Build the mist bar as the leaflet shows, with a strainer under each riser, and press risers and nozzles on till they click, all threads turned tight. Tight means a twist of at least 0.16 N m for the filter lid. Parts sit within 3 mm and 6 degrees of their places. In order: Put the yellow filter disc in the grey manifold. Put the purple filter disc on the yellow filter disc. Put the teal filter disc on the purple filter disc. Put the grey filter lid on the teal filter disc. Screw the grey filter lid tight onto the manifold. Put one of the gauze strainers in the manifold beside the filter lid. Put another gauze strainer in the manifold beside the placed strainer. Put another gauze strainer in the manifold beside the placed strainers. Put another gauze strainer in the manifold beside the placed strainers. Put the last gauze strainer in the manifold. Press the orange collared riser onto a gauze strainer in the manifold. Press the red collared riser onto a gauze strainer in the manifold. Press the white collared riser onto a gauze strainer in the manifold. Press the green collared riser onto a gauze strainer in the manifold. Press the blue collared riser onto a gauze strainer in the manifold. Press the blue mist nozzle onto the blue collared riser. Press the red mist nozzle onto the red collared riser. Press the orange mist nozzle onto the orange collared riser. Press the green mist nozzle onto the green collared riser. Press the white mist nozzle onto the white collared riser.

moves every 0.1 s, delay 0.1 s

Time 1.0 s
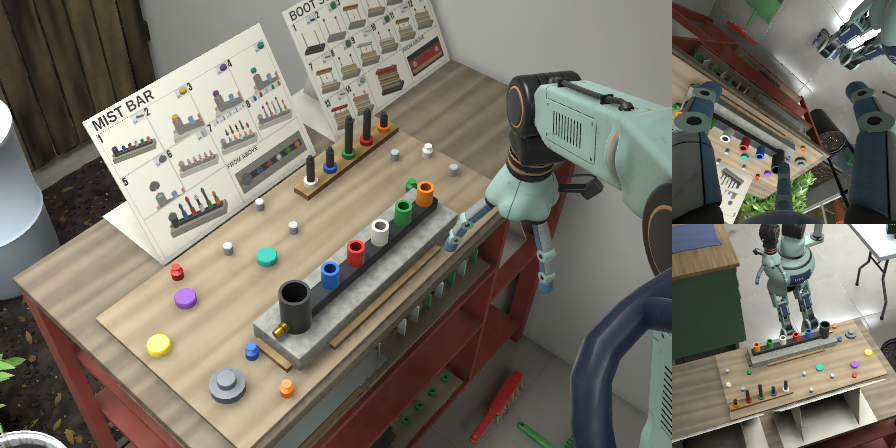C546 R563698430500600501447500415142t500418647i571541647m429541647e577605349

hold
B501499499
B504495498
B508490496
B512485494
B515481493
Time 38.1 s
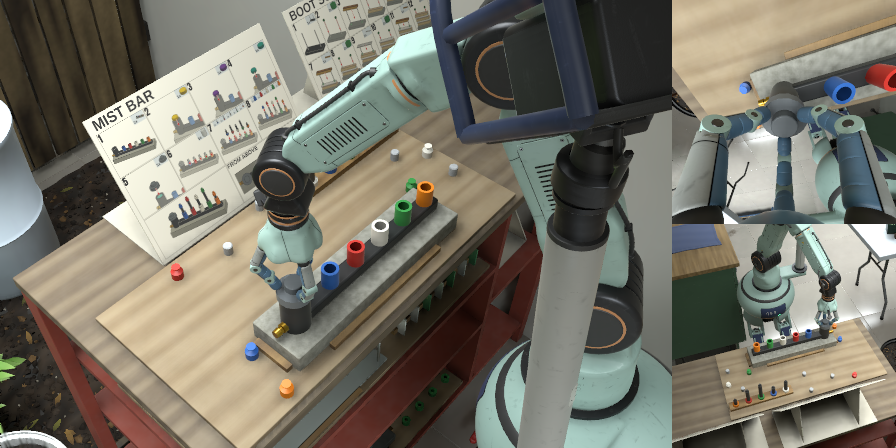C546 R484729437500600500600500503040t500472646i524514646m476514646e548610421

R500500500500496500500
R499499500500488500500
R499499500499475500500
R500500500499461500500
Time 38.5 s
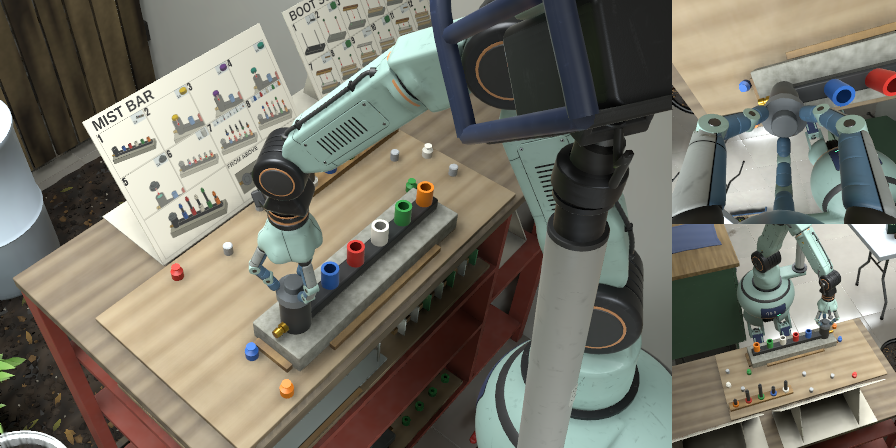C546 R484729437500600500599500515041t500472646i524515647m475514647e548610421

R500500500500451500500
R500500500500448500500
R500500500500448500500
R500500500500448500500
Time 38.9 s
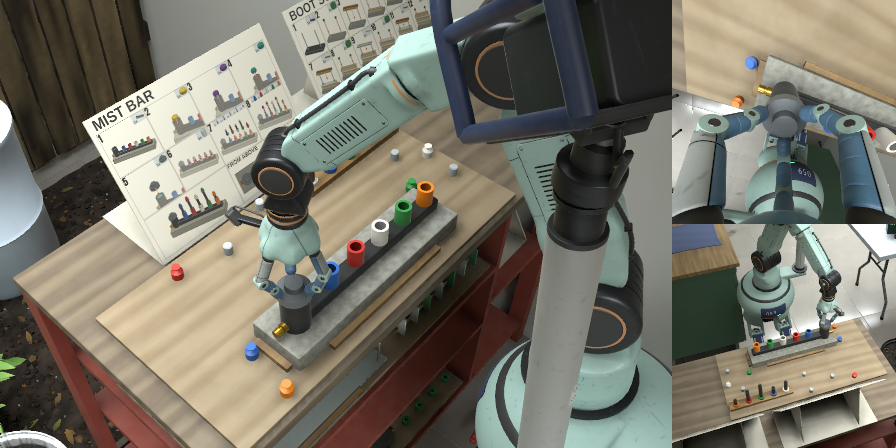C546 R484729437500600500564500577041t500472646i524515647m475514647e548610421

R500500500500448500500
R500500500500448500500
R500500500499448500500
R500500500499448500500
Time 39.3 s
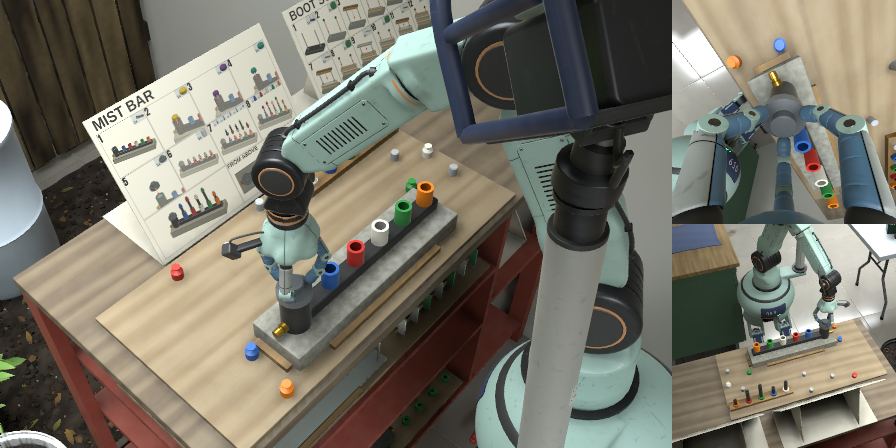C546 R484729437500600500491500600041t500472646i524515647m475514647e548610421

R500500500500448500500
R500500500500448500500
R500500500500448500500
R500500500500448500500
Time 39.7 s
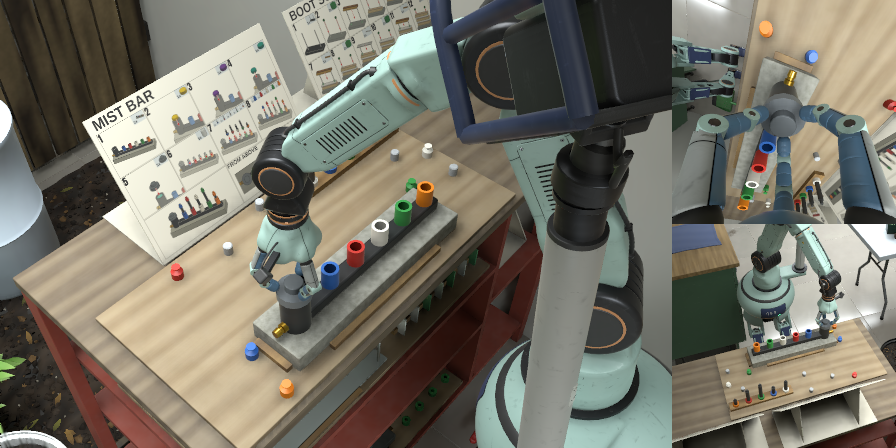C546 R484729437500600500424500565041t500472646i524515647m475514647e548610421

R500500500500448500500
R500500500500447500500
R500500500500447499500
R500500500500448499500
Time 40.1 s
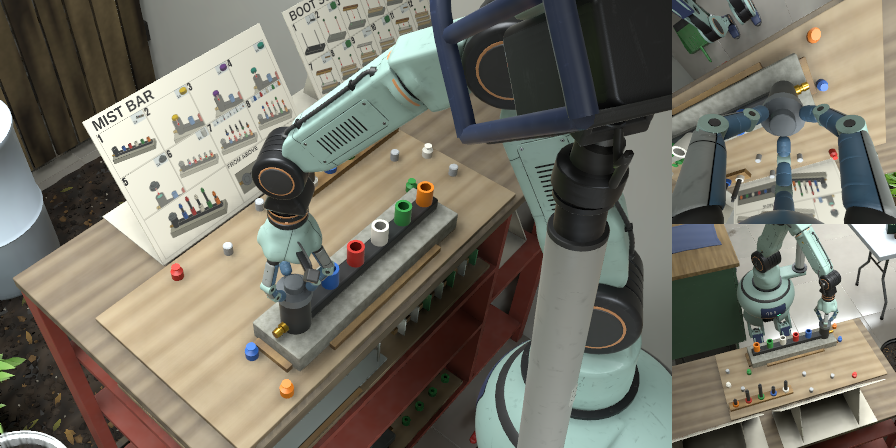C546 R484729437500600500400500493041t500472646i524515647m475514647e548610421

R500500500500448500500
R500500500499448500500
R500500500499447500500
R500500500500448500500
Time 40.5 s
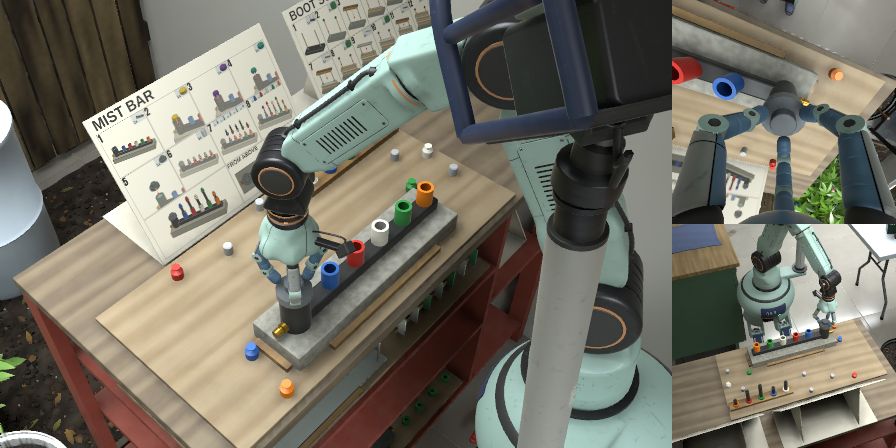C546 R484729437500600500435500424041t500472646i524515647m475514647e548610421

R500500500500448500500
R500500500500448500500
R500500500500448500500
R500500500500448500500
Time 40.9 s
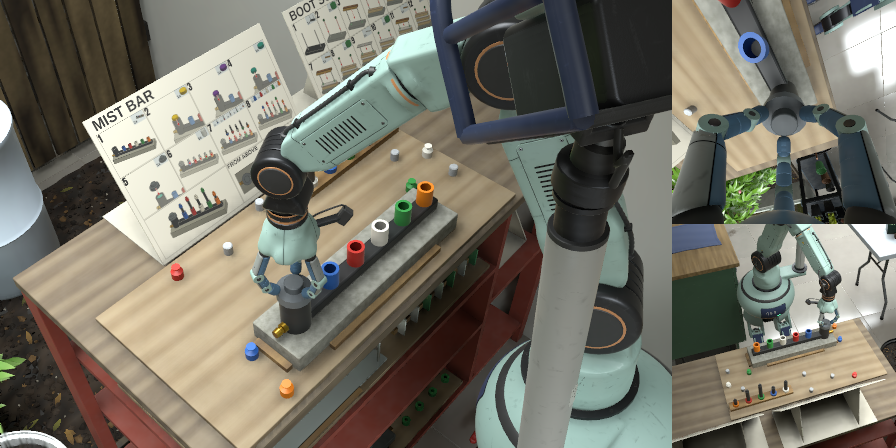C546 R484729437500600500506500400041t500472646i524515647m475514647e548610421

R500500500500447500500
R500500500500448500500
R500500500499455500500
R500501500499469500500
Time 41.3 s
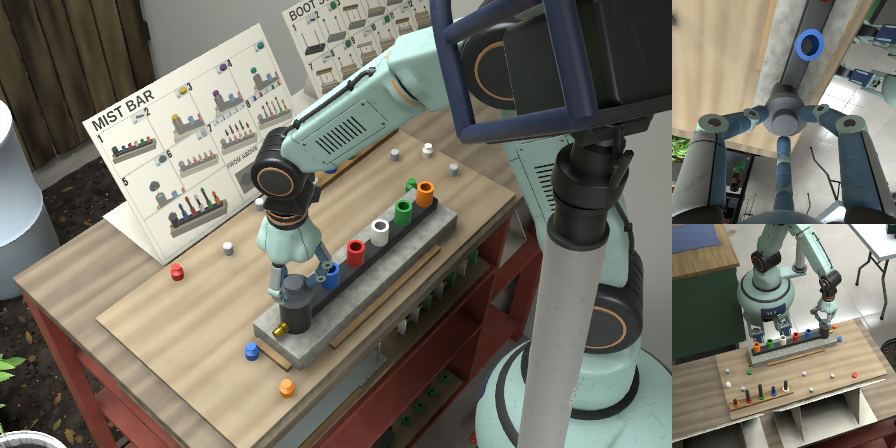C546 R484729437500600500574500433041t500472646i524515647m475514647e548610421

R500501500500482500500
hold
hold
hold
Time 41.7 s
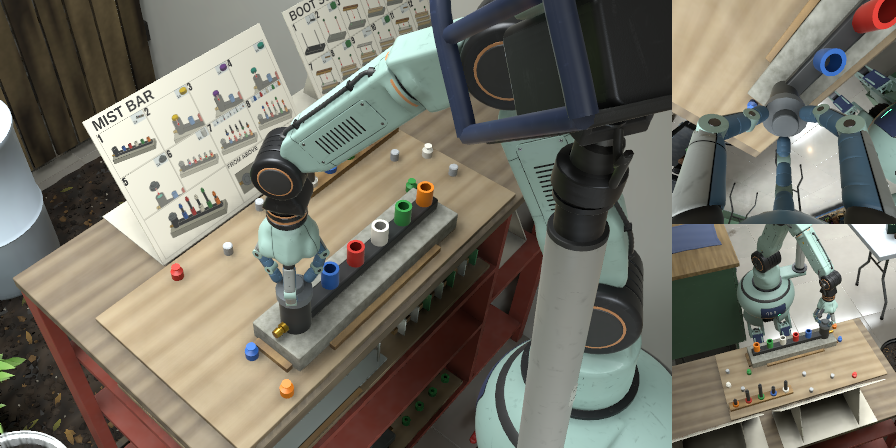C546 R484729437500600500587500451041t500472646i524515647m475514647e548610421

Rt500510500i496497500m509495500
hold
Rt500504500i496497500m505498500
Ri495497500m505497499
